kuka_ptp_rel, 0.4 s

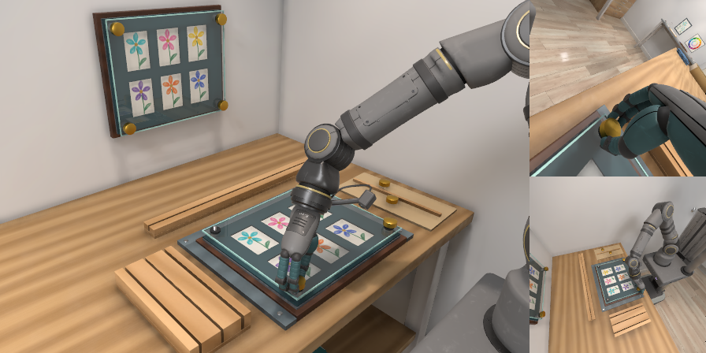R joints 39 30 57 119 19 45 -103, 366 169 51, 0 1 -100, -24 97 1, 19, tips 11 23 104, 20 55 105, 5 54 104. Torso joints 532. Base. Camera 12 585 511, 64 -62 -45, -68 -73 2

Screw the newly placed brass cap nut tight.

PTP_REL {A1 13.25, A2 -13.62, A3 14.74, A4 13.84, A5 29.59, A6 -20.74, A7 6.33}
GRIP(4.6)
